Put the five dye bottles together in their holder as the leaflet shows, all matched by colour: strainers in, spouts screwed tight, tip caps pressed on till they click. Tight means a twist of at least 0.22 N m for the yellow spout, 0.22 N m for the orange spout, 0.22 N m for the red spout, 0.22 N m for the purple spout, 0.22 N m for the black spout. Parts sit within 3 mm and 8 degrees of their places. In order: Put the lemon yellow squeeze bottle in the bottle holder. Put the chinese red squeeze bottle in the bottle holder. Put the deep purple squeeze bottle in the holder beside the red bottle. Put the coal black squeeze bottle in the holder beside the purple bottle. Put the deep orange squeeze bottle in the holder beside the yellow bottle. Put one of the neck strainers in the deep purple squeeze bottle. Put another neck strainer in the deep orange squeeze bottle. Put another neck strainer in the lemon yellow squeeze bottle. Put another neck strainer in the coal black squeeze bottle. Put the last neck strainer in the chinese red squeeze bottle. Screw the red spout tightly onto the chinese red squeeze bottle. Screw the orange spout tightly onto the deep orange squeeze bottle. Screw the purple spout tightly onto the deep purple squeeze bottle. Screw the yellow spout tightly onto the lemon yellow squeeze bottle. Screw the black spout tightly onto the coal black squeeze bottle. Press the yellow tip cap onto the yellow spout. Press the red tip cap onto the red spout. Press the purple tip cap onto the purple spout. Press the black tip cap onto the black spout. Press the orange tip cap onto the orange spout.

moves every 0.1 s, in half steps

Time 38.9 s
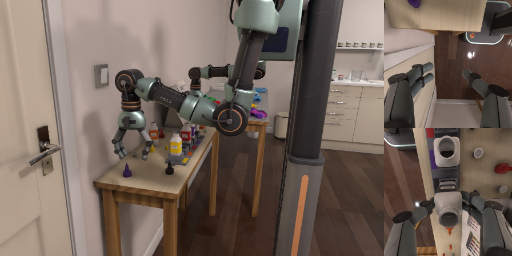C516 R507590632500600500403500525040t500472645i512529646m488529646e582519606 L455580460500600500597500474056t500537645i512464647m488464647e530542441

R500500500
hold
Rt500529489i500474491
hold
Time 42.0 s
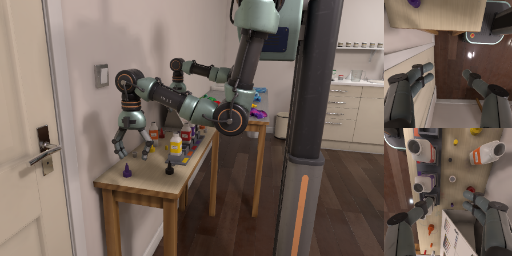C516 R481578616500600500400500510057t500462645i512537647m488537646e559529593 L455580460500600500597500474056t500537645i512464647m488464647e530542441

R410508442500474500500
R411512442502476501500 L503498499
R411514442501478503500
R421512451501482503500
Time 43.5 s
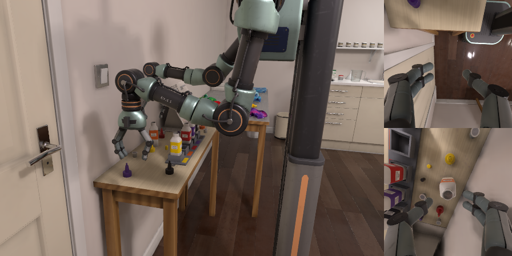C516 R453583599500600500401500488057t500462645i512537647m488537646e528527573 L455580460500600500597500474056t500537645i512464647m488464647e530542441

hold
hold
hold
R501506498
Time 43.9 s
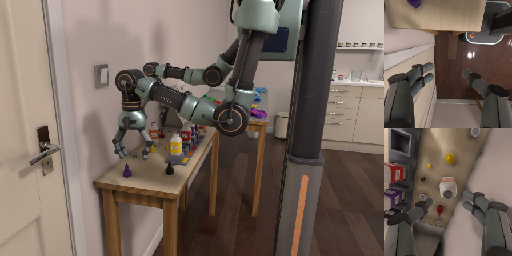C516 R453583599500600500401500488057t500462645i512537647m488537646e529527573 L455580460500600500597500474056t500537645i512464647m488464647e530542441

R501518498
R501532498500502500500
R501542498
R503546499
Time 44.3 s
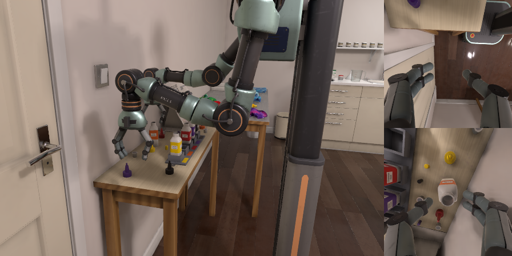C516 R453591599501600500401501489057t500462645i512537647m488537646e528526573 L455580460500600500597500474056t500537645i512464647m488464647e530542441

R503548499
R503544499
R501534498
R503524499
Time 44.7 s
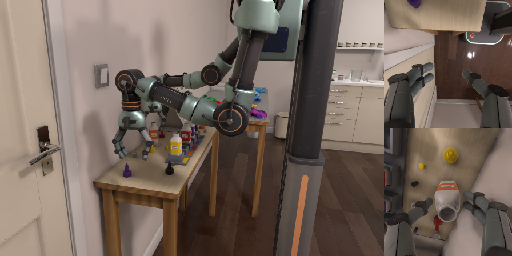C516 R453600599501600500401500489057t500462645i512537647m488537646e526525572 L455580460500600500597500474056t500537645i512464647m488464647e530542441

R503514499
hold
hold
hold
R503498499t500505500i500495500m500495500
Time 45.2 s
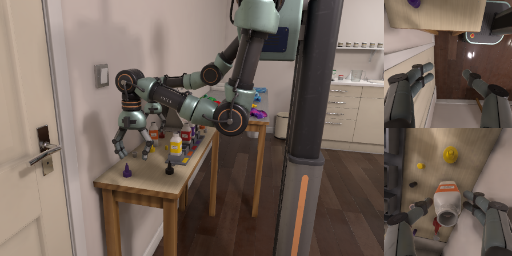C516 R453602599500600500401500489057t500462645i512537647m488537646e526525572 L455580460500600500597500474056t500537645i512464647m488464647e530542441

R503500499
Rt500505500i500495500m500495500
Rt500505500i500495500m500495500
Rt500505500i500495500m500495500
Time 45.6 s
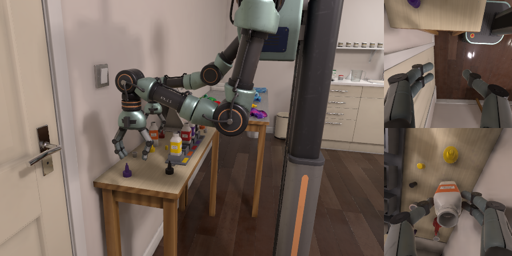C516 R453602599500600500401500489048t500467645i512532647m488532647e526525572 L455580460500600500597500474056t500537645i512464647m488464647e530542441

Rt500505500i500495500m500495500
Rt500499500i500499500m500499500
Rt500511497i500492498m500492498
Rt500523492i500483495m500483495
R503496499t500532487i500476492m500476492
R503484499
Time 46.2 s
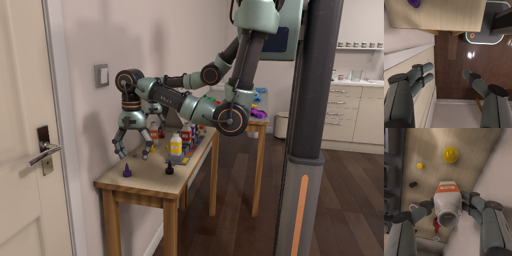C516 R453602599500600500401500489040t500471645i512528646m488528646e526525572 L455580460500600500597500474056t500537645i512464647m488464647e530542441

R507468494t500530488i500475492m500476492
R522456479502506501500
R539450460502510501500
R557452444500516500500
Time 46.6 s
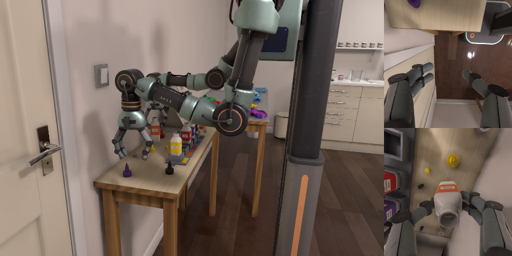C516 R457594595500600501400500492040t500472644i512528646m488528646e533530570 L455580460500600500597500474056t500537645i512464647m488464647e530542441

R569460436498520499500
R576474435498524499500
R580484436500526500500
R582496440500526500500
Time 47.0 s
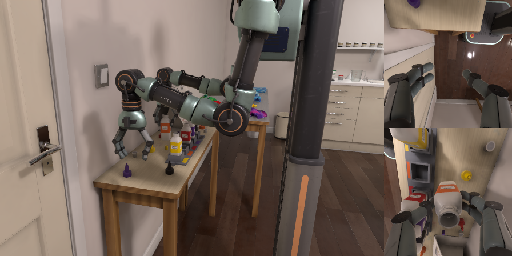C516 R470588583499600500400499507040t500472644i512528646m488528646e549539561 L455580460500600500597500474056t500537645i512464647m488464647e530542441

R580504445499524497500
R572508453499518497500
R557510463500512500500
R541510476500508500500
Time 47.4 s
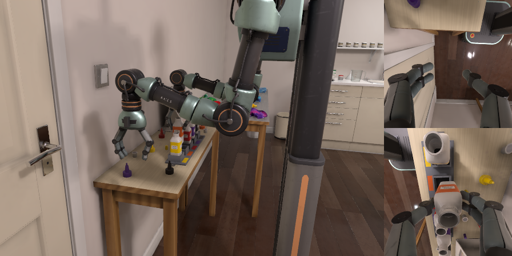C516 R486589572500600500403499522040t500472644i512528646m488528646e564543551 L455580460500600500597500474056t500537645i512464647m488464647e530542441

R524506484
R511502494
hold
R502498501
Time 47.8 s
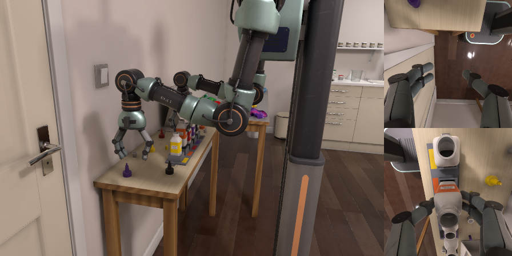C516 R491590569500600500403500525040t500472644i512528646m488528646e567543549 L455580460500600500597500474056t500537645i512464647m488464647e530542441

hold
hold
R500508500
R500522500
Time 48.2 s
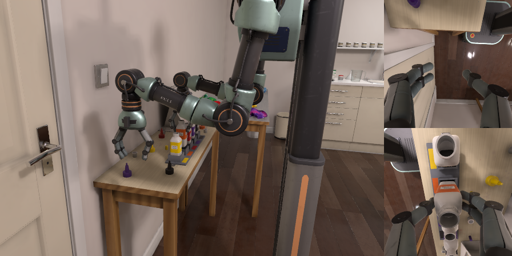C516 R490592570500600500403500525040t500472644i512528646m488528646e567543549 L455580460500600500597500474056t500537645i512464647m488464647e530542441

R500534500
R500538500
R503532499
R503520499
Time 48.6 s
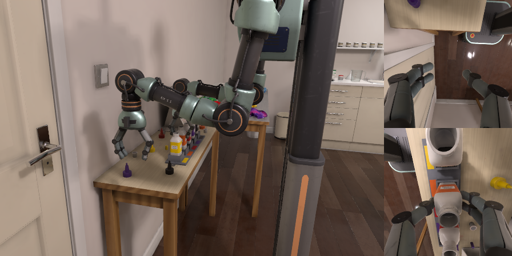C516 R490599570500600500403500525040t500472644i512528646m488528646e567543549 L455580460500600500597500474056t500537645i512464647m488464647e530542441

R503510499
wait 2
R500500500t500517495i500486496m500486496
Rt500502500i500499500m500499500
Rt500499500i500501500m500501500
